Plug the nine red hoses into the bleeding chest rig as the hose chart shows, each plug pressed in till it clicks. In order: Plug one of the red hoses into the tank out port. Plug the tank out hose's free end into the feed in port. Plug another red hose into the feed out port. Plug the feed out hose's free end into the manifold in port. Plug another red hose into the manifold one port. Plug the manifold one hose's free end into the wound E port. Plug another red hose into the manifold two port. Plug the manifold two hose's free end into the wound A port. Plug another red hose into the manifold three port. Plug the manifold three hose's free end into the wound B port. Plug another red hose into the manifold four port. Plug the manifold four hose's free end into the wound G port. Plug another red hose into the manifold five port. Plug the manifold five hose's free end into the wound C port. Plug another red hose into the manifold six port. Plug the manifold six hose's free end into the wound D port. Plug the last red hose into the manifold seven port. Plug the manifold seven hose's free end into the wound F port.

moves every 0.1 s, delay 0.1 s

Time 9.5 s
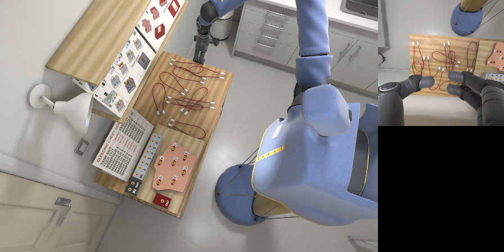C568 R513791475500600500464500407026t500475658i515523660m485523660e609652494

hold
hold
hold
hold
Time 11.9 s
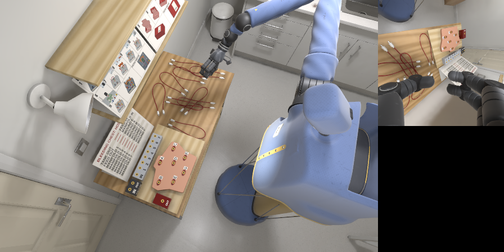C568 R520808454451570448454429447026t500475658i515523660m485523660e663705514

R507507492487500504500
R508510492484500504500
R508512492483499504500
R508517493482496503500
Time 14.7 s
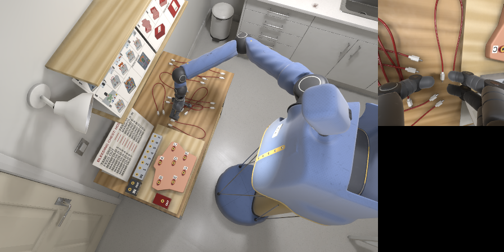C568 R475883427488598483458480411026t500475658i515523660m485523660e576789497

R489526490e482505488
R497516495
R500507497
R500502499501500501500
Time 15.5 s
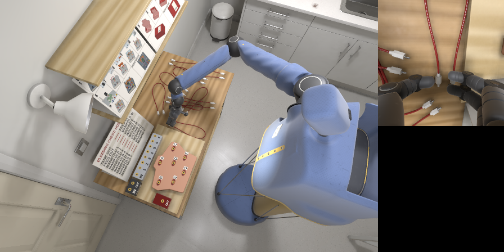C568 R468896422486599493457488410026t500475658i515523660m485523660e565789491

R501501499499502499500
R501502499499502498500
R501503500499502498500
R501504499499502498500
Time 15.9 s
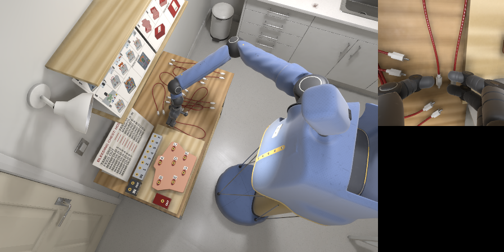C568 R469897422487599493455488411026t500475658i515523660m485523660e564789491

R501504499
R501504499
R501504499
R501504498
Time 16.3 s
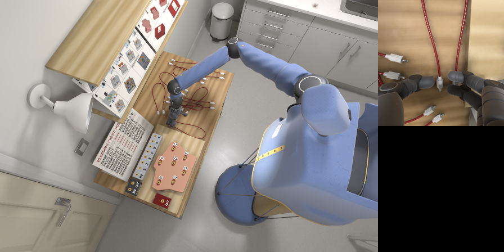C568 R469900422489599492453488412026t500475658i515523660m485523660e564791490

R501503498
R501503498
R501504499
R500504499
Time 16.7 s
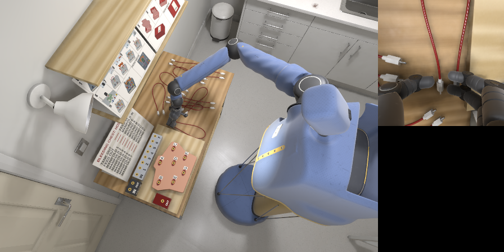C568 R469902422489599492454488412026t500475658i515523660m485523660e564792490

R500504499
R501504498
R501504498
R501498499
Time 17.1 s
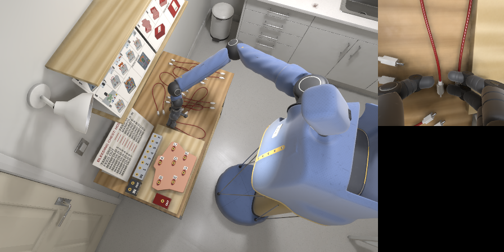C568 R469904422489599492453487412025t500475658i515523660m485523659e565793489

hold
hold
hold
hold
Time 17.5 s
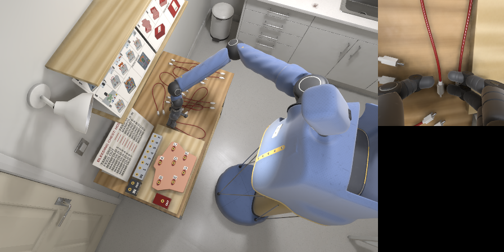C568 R469904422489599492454488412026t500475658i515523660m485523660e565793489

hold
hold
R500500500t500504500i500497500m500497500
R499500500t500505500i500495500m500495500
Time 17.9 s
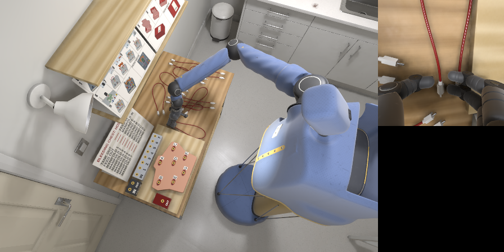C568 R469904422489599492454488412026t500475658i515523660m485523660e565793489

Rt500505500
R500499499t500503500i500495500m500496500
Rt500503500i500495500m500495500
Rt500503500i500495500
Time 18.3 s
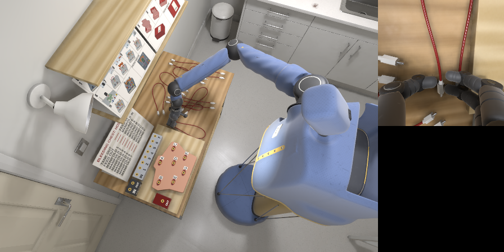C568 R469904423489599492454488412014t500481658i515517660m485518660e565793489

Rt500503500i500495500m500495500
R500500499t500504500i500495500m500495500
Rt500504500i500495500m500495500
R501500499t500499500i500495500m500501500
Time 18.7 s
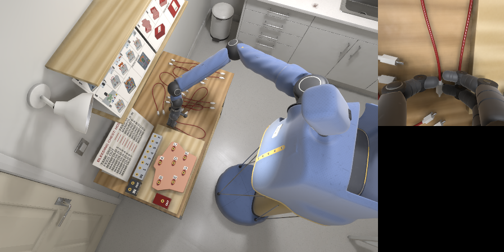C568 R468904423489599492454487412005t500484659i515511660m485513660e564793489

Rt500501498i500499499m500499499
Rt500503498i500499499m500496499
R501497499m500496499
R501495499
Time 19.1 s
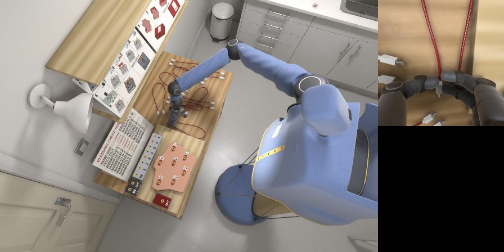C568 R469904423489599492454487412003t500485658i515509659m485512660e565793489

R500492498t500503499i500499499
R500490498i500498499m500496498
R500490499t500504498
R500490499t500505498i500497499m500495498
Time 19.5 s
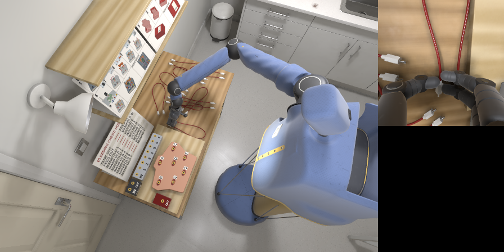C568 R469901423489599492454488412002t500486658i515508659m485512660e564792489

R501493499
Rt500506497
Ri500496498m500493497
Rt500507496
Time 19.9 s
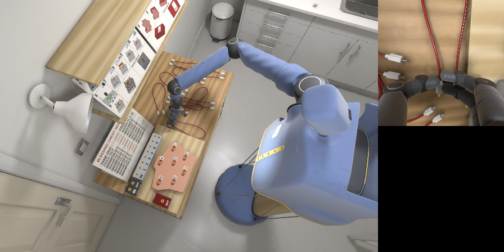C568 R469899423489599492454488412001t500486658i515508659m485512660e564791490

R500498499
R500496499t500508496i500496498m500492496
R500493498t500508495i500495497
R501487495
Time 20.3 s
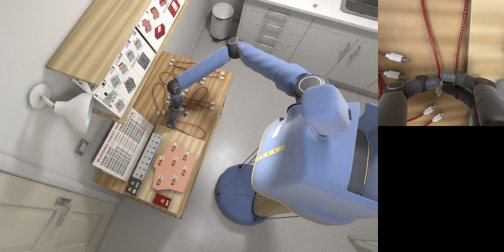C568 R468899423489599492454488412001t500487659i515507659m485512661e564791490

R501482490t500509495i500494497m500490496e494491501
R501477479499500500500e486480501
R502473467t500510494m500490495e481478499
R506470457497499499500t500511493i500493496m500489494e479475498
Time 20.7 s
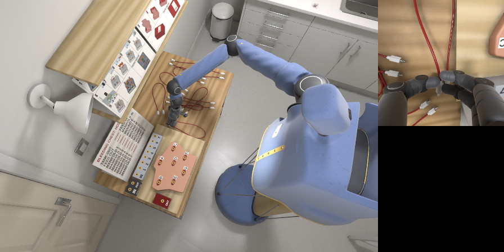C568 R469891416489599491454487412000t500487659i515507659m485512661e561786491

R512470451494499498500e484481498
R515469451492498497500e488484499
R518470451490497496500t500512493i500492496m500488494e488481500
R518468451490496495500e487485497
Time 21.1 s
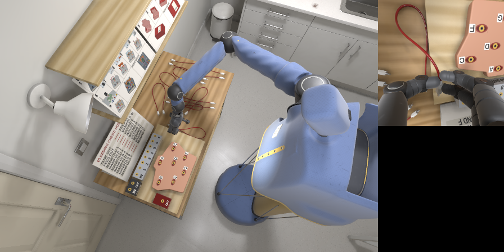C568 R473880398490598484455481413000t500487659i515506659m485512661e554777489

R517468451490495493500e486493493
R516468451490495492500e483497488
R514468451491496491500e480497485
R513468450492495490500
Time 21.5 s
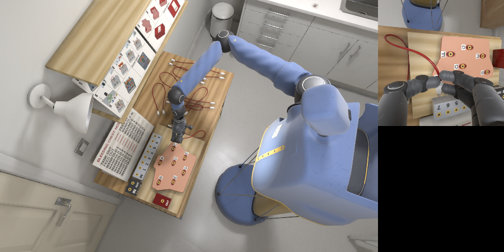C568 R482864374502595469459472413000t500487659i515506660m485512661e547772486

R512468450493495490500
R510467451495496490500
R510468451496496489500e466480474
R508468451496496489500e464472472
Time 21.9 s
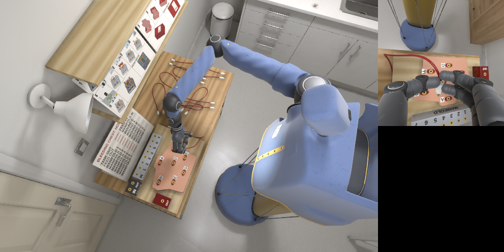C568 R487852356515591462460470413000t500487659i515506660m485512661e534771476

R506468451497496489500e463468468
R504468451498497489500e463468464
R502468450500499490500e463457461
R500469448501500490500e463450456
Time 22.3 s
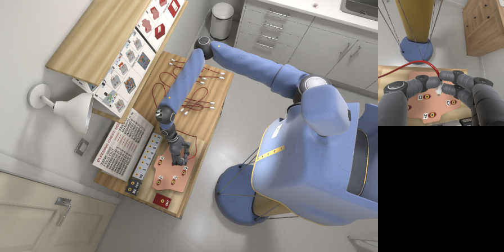C568 R490837332533585460460474412000t500487659i515506660m485512661e518757462

R498470448502501491500t500513492m500487493e467464453
R494472447501504490500e474485455
R490474447499506489500e478489458
R486481452494508487500e488501471
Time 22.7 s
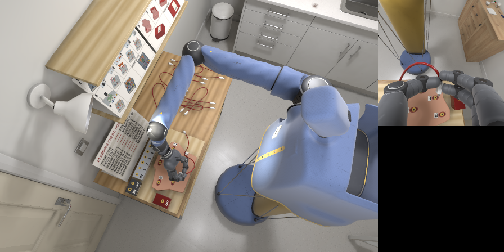C568 R488824309544581460453483413000t500487659i515506660m485512661e503741441

R482488457488510486500e496527485
R478497464484512485500e503549495
R476507469484514484500e508559498
R472518474486517485500
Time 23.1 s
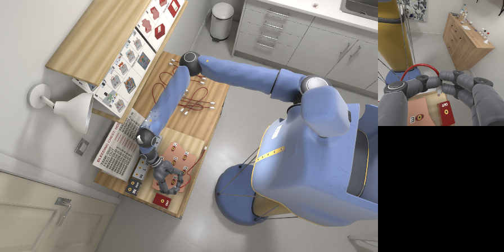C568 R482820293552565445440482422000t500488659i515506660m485512661e500749432

R471528480488518486500
R472539489490517486500
R474547498492516487500
R476553504493514488500
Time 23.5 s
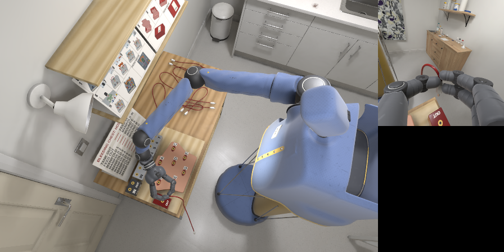C568 R467833283548539421418488444000t500488659i515506660m485512661e505775430

R478556506492511488500
R482557503491508489500e510537478
R485559497491505491500
R492551493493503494500
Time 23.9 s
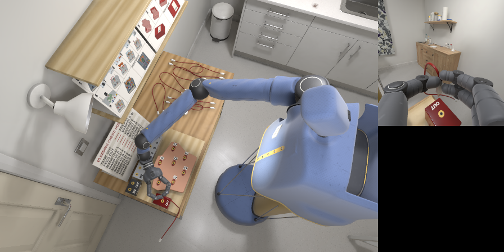C568 R459854285542523412410496456000t500488659i515506660m485512661e512795424

R499543491
R502528494
R503515496
R502506499
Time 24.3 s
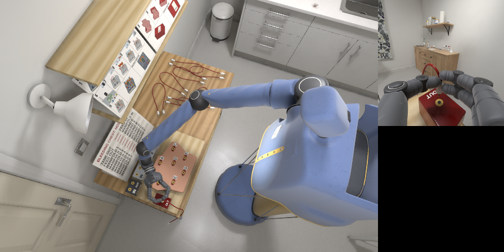C568 R457872282541515410409499458000t500488659i515506660m485512661e512802411

R501502499
hold
hold
hold
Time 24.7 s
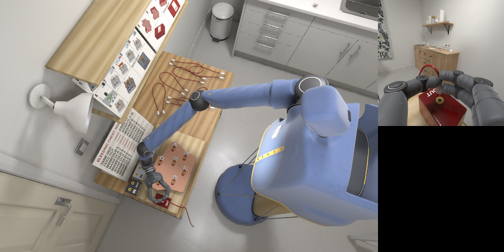C568 R457873282541515410409499458000t500488659i515506660m485512661e512803410

hold
hold
hold
hold
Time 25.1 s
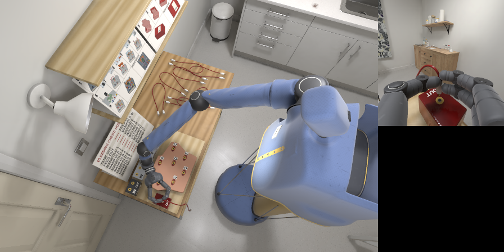C568 R457873282541515410409499458000t500488659i515506660m485512661e512803410

hold
hold
hold
R500499501
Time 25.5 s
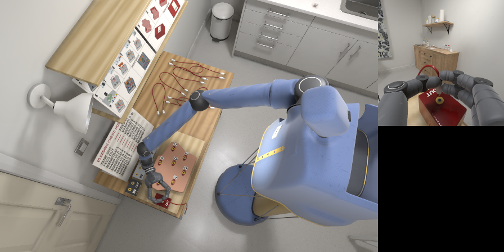C568 R457873282541515410409499458000t500488659i515506660m485512661e512803410

R499499502
R498500503
R498500503
R499499503
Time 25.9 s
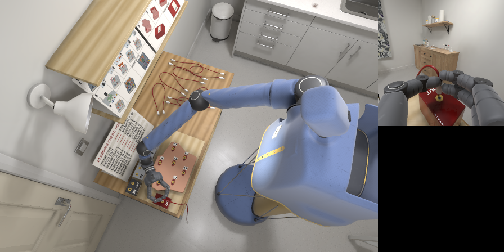C568 R456874283541515410409499459000t500488659i515506660m485512661e512803410

R499500501
R500501499
R502502497
R503503496
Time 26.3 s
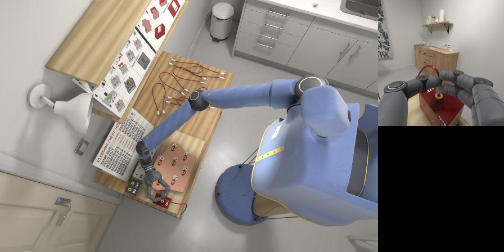C568 R455874284541515410409499458000t500488659i515506660m485512661e511802410

R502503496
R502503496
R502503496
R502503496
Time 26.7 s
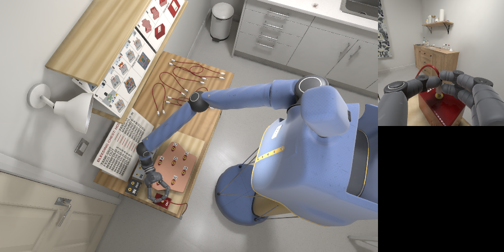C568 R456876283541515410409499458000t500488659i515506660m485512661e511803408

R502503497
R502504498
R501498499
R501497498
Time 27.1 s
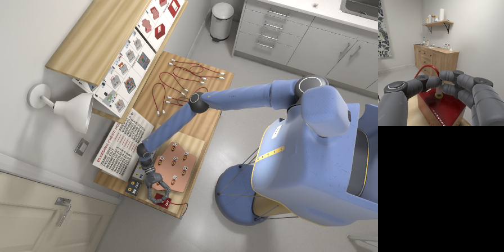C568 R456877282541515410409498458000t500488659i515506660m485512661e511803407

hold
hold
R502499499
hold
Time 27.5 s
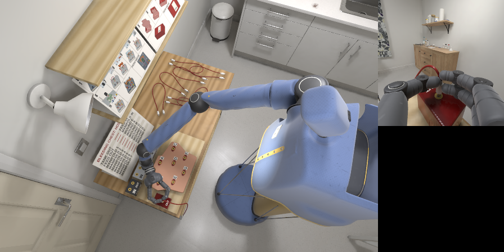C568 R456876282541516410409499458000t500488659i515506660m485512661e511803407

hold
hold
hold
hold
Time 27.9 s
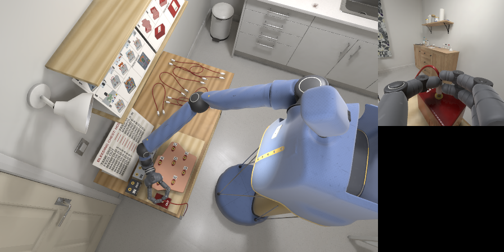C568 R456876282541516410409498458000t500488659i515506660m485512661e511803407

R502501498499500499500
R503503499
R504505500498500499500
R504506501498500499500
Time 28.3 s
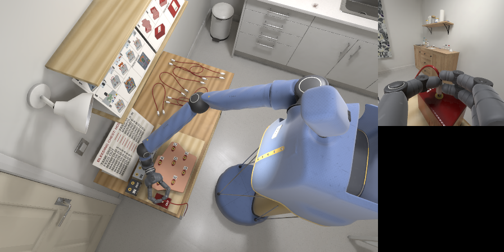C568 R456877282541514410409498458000t500488659i515506660m485512661e511804407

R504506501498500498500
R503506501497501497500
R502506501497501497500
R502507500498500498500
